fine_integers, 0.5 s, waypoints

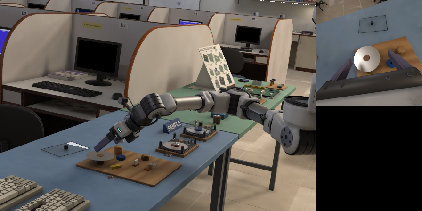R 849 1 78, 69 -10 -71, -15 -99 -1, 105. Camera 241 1366 578, 30 -93 -23, -94 -33 8
84904,105,7784,28563,-2233,11660,10485

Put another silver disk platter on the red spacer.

85833,1693,7784,28595,-2145,11735,10485
